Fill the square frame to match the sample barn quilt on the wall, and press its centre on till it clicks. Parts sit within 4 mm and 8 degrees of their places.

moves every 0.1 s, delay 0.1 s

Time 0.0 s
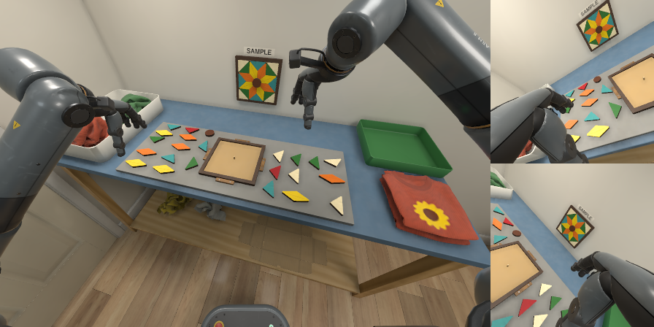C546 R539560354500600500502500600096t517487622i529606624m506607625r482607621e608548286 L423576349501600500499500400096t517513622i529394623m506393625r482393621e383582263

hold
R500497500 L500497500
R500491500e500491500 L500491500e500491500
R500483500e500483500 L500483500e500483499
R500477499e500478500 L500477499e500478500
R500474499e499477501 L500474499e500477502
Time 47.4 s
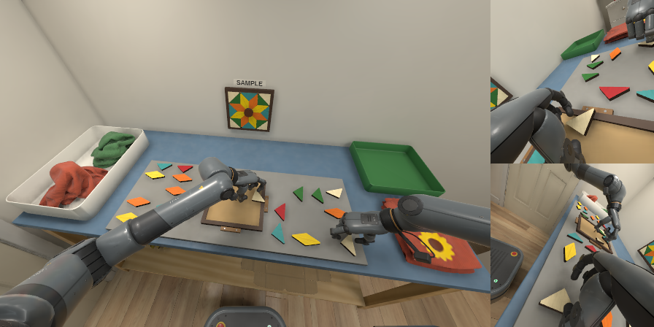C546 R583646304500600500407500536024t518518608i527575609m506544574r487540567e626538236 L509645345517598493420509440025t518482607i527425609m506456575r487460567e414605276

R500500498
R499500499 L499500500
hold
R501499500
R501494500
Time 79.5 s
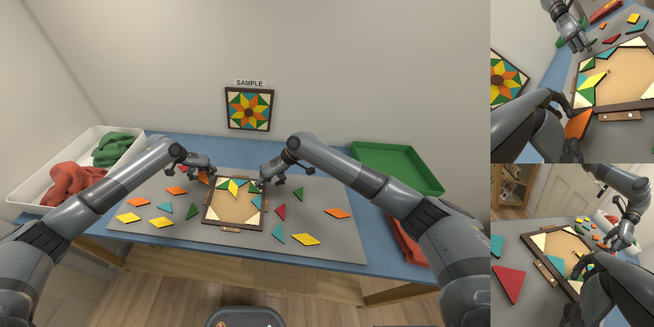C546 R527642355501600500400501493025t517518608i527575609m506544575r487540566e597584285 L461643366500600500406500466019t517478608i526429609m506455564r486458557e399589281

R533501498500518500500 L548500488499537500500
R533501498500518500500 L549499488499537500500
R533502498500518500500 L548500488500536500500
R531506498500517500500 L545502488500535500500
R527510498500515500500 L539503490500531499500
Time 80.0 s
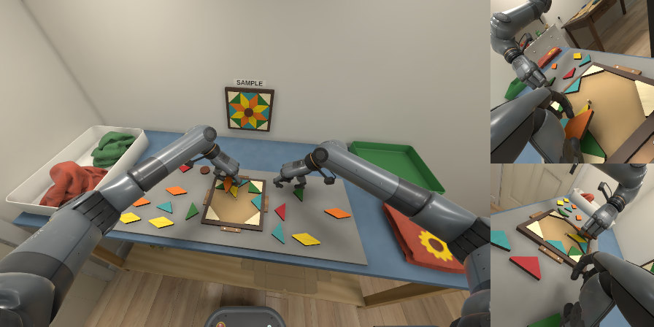C546 R546642354501600500404501528025t517518608i527575609m506544575r487540566e610581272 L487644359500600500407500536019t516478608i526430609m506455564r486458556e419587296

R520510499500511500500 L528504493500522500500
R511508499500506500500 L517504495500513500500
R504504499500503500500
L500500500
R499500500 L499500500500500500500
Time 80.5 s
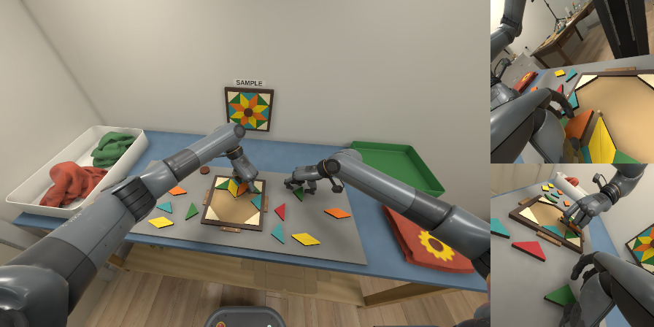C546 R555647353500600500411500545025t517518608i527575609m506544575r487540566e613581265 L501645355500600500426500567019t516478608i526430609m506455564r486458556e436584302

hold
hold
R500502500500499500500 L500503501
R499504500 L498506501
R499506500 L498507500
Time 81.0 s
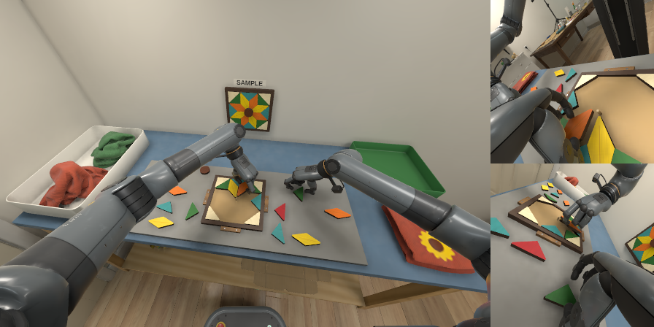C546 R555647353500600500410500544025t517518608i527575609m506544575r487540566e613581266 L501646355500600500426500567019t516478608i526430609m506455564r486458556e436584303

R499507500 L499506500t502493497r500499500
R500506499 L500504500
R500504499 L500503500
L500502500
R500500500 L499501501
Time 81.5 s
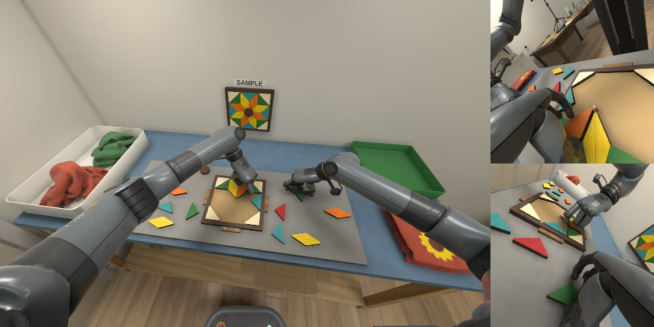C546 R555650353500600500410500544025t517518608i527575609m506544575r487540566e612583266 L500649355500600500426500567019t517478608i526429609m506455564r486457556e437584302

hold
hold
hold
Rt500506500i500495500 Lt501497499i500503499
Rt500510500 Lt500499500i500501500
Ri500495500 Lt500501500i500499500
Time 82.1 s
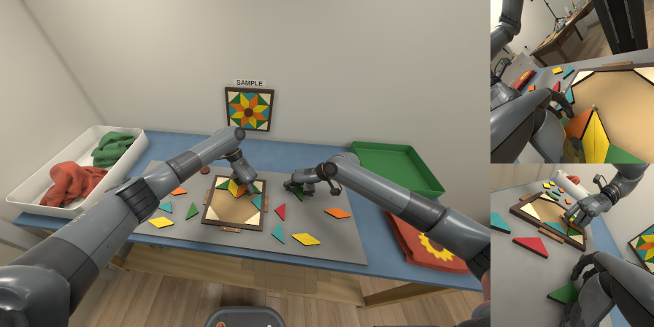C546 R555650353500600500410500544021t517520608i526572609m506544575r487540566e612583266 L500649355500600500426500567020t517478608i526429609m506455564r486457556e438584302

Rt500499500i500499500 Lt500502500i500498500
Ri500496498 Lt500503500i500497500
Rt501500498i500494497m500500497r500500497 Lt500504500i500496500m500501505r500502504
Ri500496499 Lm500502507r500501505
Rt501504499i500496499m500500497r500500497 L500500500m500501508r500501505
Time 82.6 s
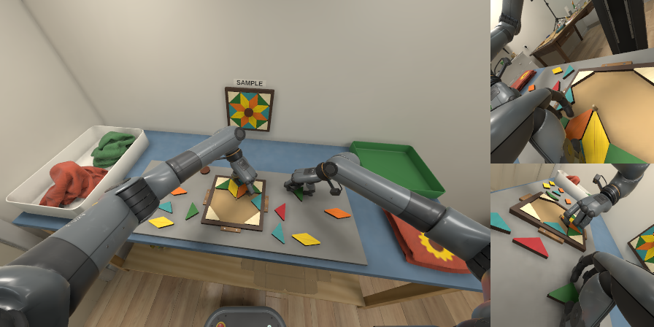C546 R555650353500600500410500544019t517521608i526569608m506544573r487540565e613583266 L500649355500600500426500567024t517482608i526426609m506456566r487458558e438584302

R500498500t500505499i499495499m500500497r500500497 L500498500m500500506r500501506
R500494500t500505499i499494499m500500497r500500497 L500493500m500499504
R496487498500501500500t500506498i499493498m500500497 L496490499500498500500r500501504
R490482495500504500500t501507498m500500497r500500497 L490489495500495500500m500500502
R479483489500508500500 L480490489500490500500
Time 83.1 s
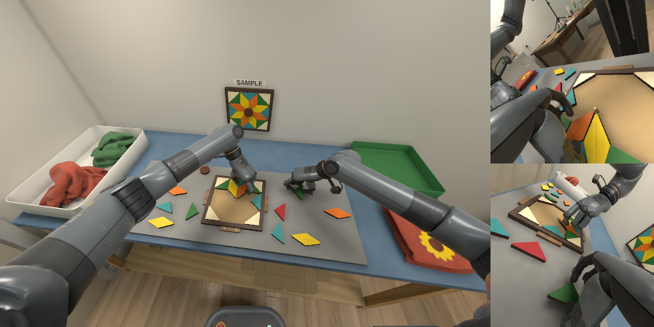C546 R554646353500600500411500546018t517522608i526569609m506544569r487540561e613582265 L499646355500600500424500565026t517483608i527425609m506456574r487459566e435584302

R465488483500513500500m500500497r500501497 L467492484500485500500e448508479
R455493478500517499500 L458496479500481500500
R450497476500519500500m500500497 L454499476500479500500
R448499475500520500500m500501498r500501499 L453501476500478500500
R449499475501520500500 L453501476499478500500
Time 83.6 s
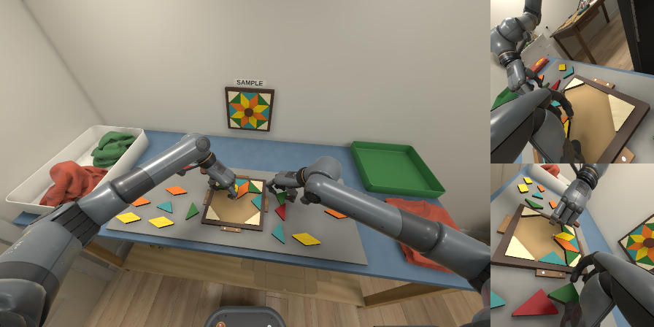C546 R532642342500600499428501569018t517522608i526569609m506544565r487541557e612586262 L479643345500600501407500537026t517483608i527425609m506457575r487460566e408588289

R451501477501520500500 L455503477499478500500
R453505478501519500500 L457508478500480500500
R461507482501515500500 L465511482500484500500
R474507488501510500500 L476510488499489500500
R487506493500505500500 L488507494499494500500
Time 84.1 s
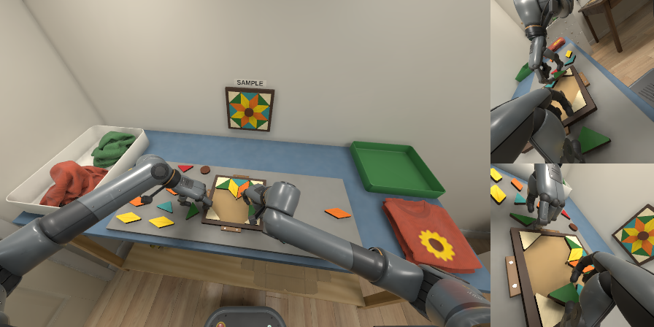C546 R508644332500600500454500589019t517522608i526569609m506545564r487542557e595606261 L456647334500600500400500501026t517483608i527425609m506457575r487460566e387586265

R495503498500502500500 L496504498
hold
R500500500 L500500500500500500500
hold
R500500500 L500501500
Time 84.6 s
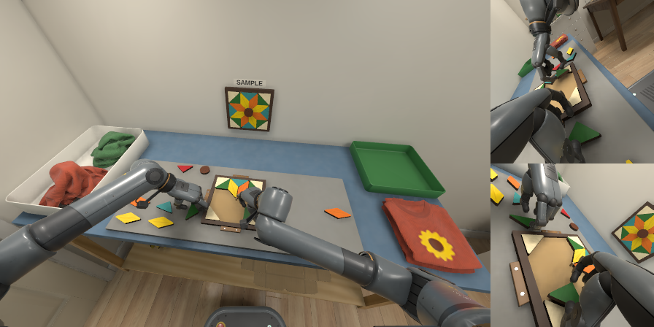C546 R505645330500600500457500590018t517522608i526569609m506545564r487542557e591609260 L454648333500600500400500497026t517483608i527425609m506457575r487460566e384586261

R500502501 L501504500
R500503502 L501506500
R500504501 L500507500
R500504500 L500507500
R500505500 L500505500
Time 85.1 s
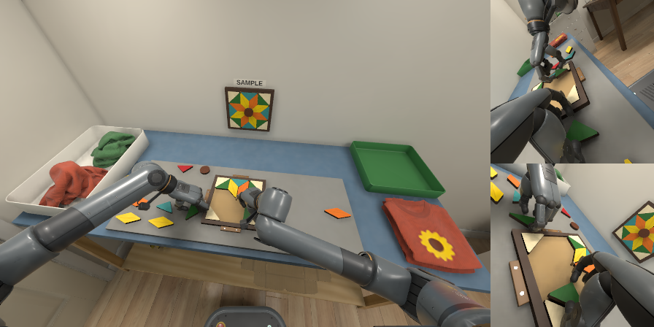C546 R505647331500600500457500590018t517522608i526569609m506545564r487542557e591609260 L454651333500600500400500497026t517483608i527425609m506457575r487460566e385587261

R501504499
L500503500
R501500499
hold
hold
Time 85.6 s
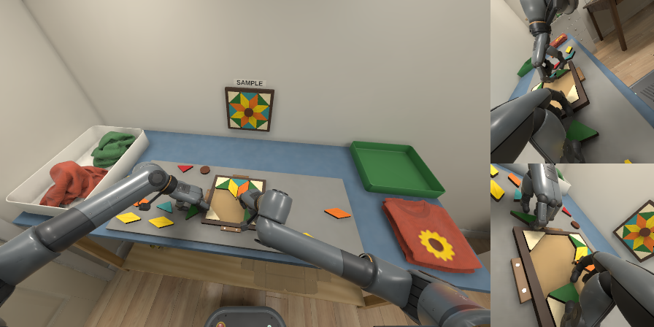C546 R505648330500600500457500590018t517522608i526569609m506545564r487542557e591609259 L454651333501600500400501497025t517483608i526426608m506457575r487460566e385587261

hold
Rt501503499i500496498
Rt499496501i500505502m500499504r500499504
Rt499490501i501511502m500500506r500499505
Rm500500506r500499505 Li500499502
